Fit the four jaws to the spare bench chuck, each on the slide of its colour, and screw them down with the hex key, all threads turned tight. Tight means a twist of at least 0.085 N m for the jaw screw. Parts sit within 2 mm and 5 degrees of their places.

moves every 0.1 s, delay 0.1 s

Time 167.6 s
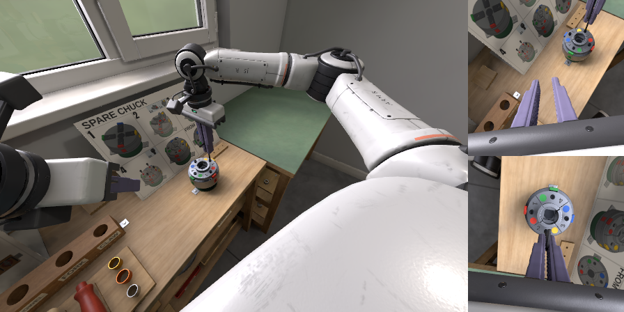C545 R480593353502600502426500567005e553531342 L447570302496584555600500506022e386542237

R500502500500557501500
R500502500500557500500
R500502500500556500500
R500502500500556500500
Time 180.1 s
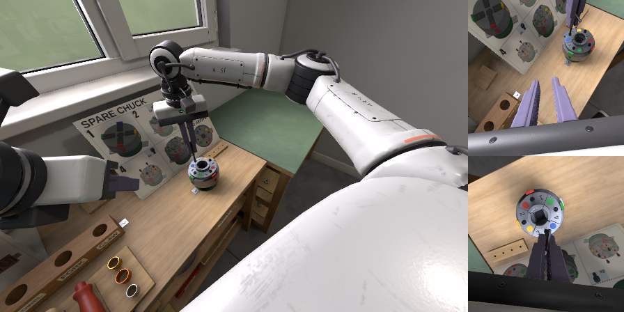C545 R467592352500600502404500473005e541532341 L447569302496584555600500506022e386542237

R501501500500559500500
R501501500500558500500
R500501500500558500500e500495499
R500501500500559500500
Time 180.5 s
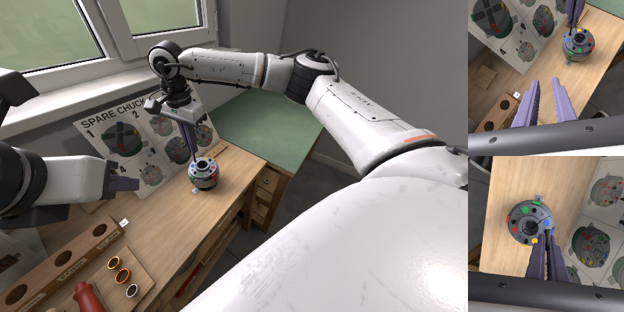C545 R467592352501600502419500558005e541532341 L447569302496584555600500506022e386542237

R500501500500559500500
R500501500500559500500
R500501500500559500500
R500501500501558500500
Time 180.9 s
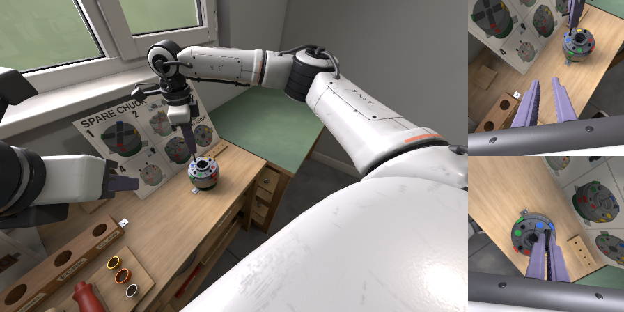C545 R467592351502600500494501600005e540530341 L446569302496584555600500506022e386542237

R500501500501558500500
R500501500500559500500
R500501500500559500500
R499501500500559500500
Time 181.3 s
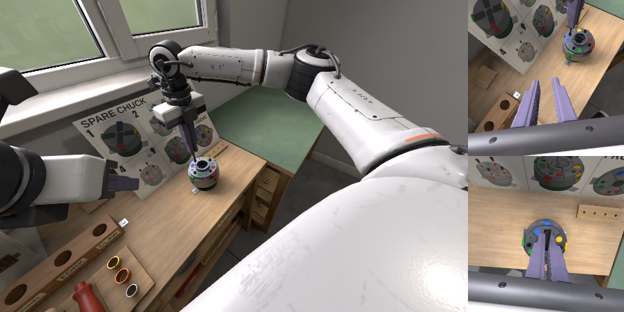C545 R467592351501600498574500567005e541530341 L447569302496584555600500506022e386542237

R499501500500559500500
R499501501500558500500
R500501501500558500500e503494500
R500501501500559499500
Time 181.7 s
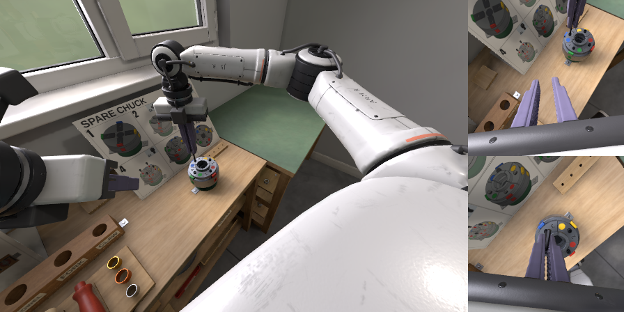C545 R467592351499600498599500485005e542529341 L447569302496584555600500506022e386542237

R500501501500559499500
R500501501501559499500
R500500501501555499500
R500497501500534500500
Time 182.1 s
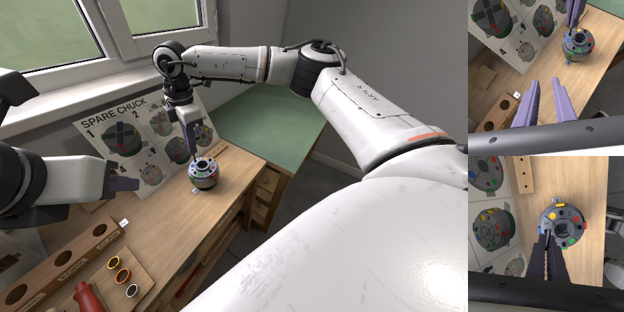C545 R467592351498600499550500414005e542527341 L447569302496584555600500506022e386542237

R500493501500508500500
R500492500500477500500
R500496499500453500500
R500500499500443500500
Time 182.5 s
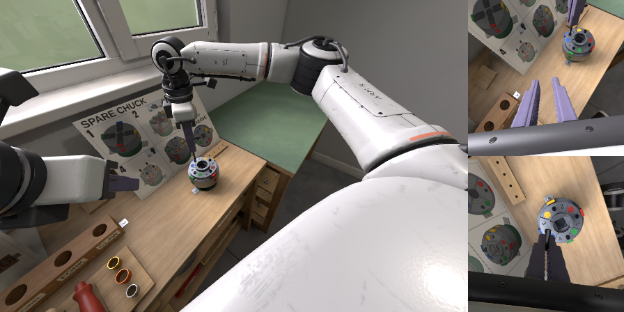C545 R467590351498600499537500407005e542526341 L446569302496584555600500506022e386542237

R500500499500441500500
R500500500501441500500
R501500500501442500500
R501500500500442500500
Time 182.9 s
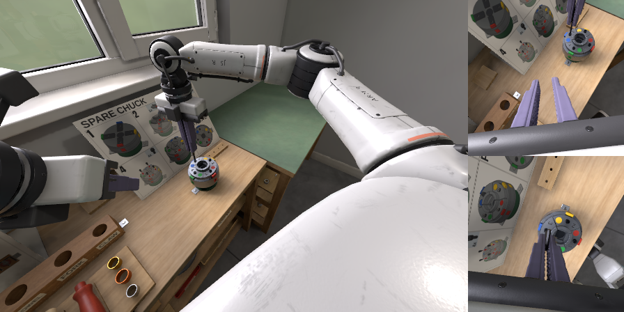C545 R467590351500600498595500469005e541528341 L447569302496584555600500506022e386542237

R500500500500441500500
R500501500500441500500
R501501500500441500500
R501500501500441500500
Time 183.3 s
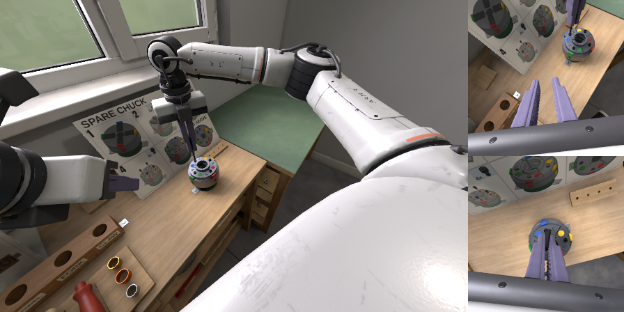C545 R467590351501600499584500555005e540529341 L447569302496584555600500506022e386542237

R500499501500442500500e499499500
R500500500500442500500
R500500500500441500500
R500501501499441500500
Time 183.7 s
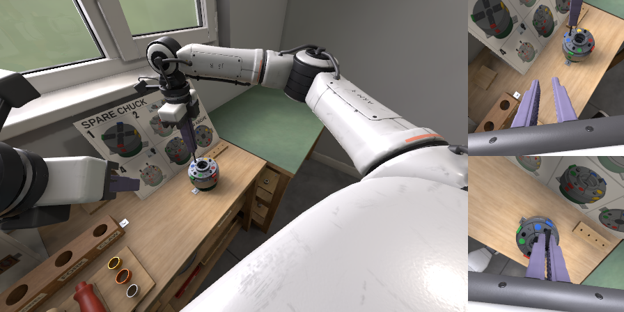C545 R467591351502600500511500599005e540530341 L447570302496584555600500506022e386542237

R500500501499442500500
R499500500500442500500
R499500500501441500500
R500500500500441500500
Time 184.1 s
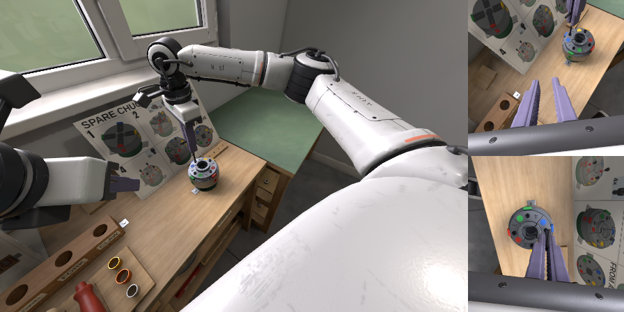C545 R467591351501600501429500571005e541531341 L447570302496584555600500506022e386542237

R500500501500441500500
R500500501500441500500
R499500500500442500500
R499500499500442500500e501498500
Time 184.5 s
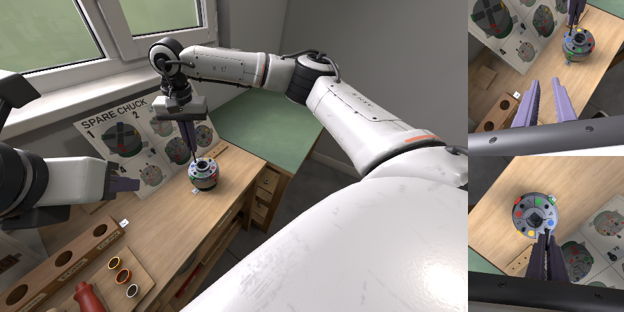C545 R467591352500600502401500489005e542532341 L447570302496584555600500506022e386542237

R499500499500445500500
R500500500500466500500
R500500500500488500500
R500500500
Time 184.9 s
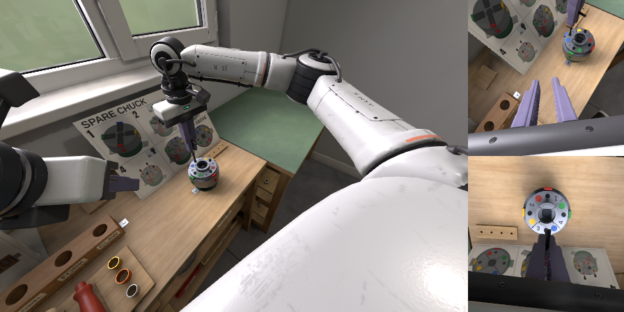C545 R467591352498600501433499426005e542532341 L446570302496584555600500506022e386542237

hold
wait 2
R500501500
R500504500
R501506500500504500500
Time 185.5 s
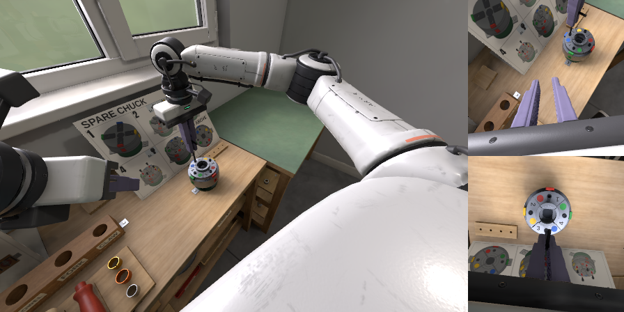C545 R467591351498600501434499424005e542532341 L447570302496584555600500506022e386542237

R501505500500525500500
R500502500500547499500
R501501500500556499500
R501501500500558500500
